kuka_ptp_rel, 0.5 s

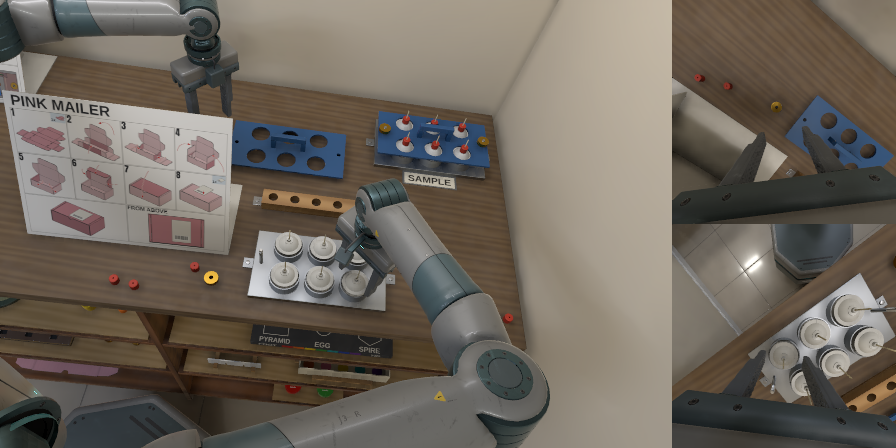R joints 88 44 -103 98 -94 75 -110, 623 -266 71, 0 0 -100, 26 97 0, 67. L joints 85 28 -89 72 86 -88 -61, 732 202 131, 0 0 -100, 97 -26 0, 67. Torso joints 785. Base. Camera 171 -388 950, 50 22 -84, 55 -83 12

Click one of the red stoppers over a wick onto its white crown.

R: PTP_REL {A1 4.73, A2 -3.09, A3 1.00, A4 6.76, A5 3.28, A6 3.62, A7 -1.72}
R: GRIP(22.0)
L: PTP_REL {A1 0.05, A2 -0.04, A3 0.03, A4 -0.14, A5 0.05, A6 -0.07, A7 -0.10}
SET_torso({t1 -1.0})
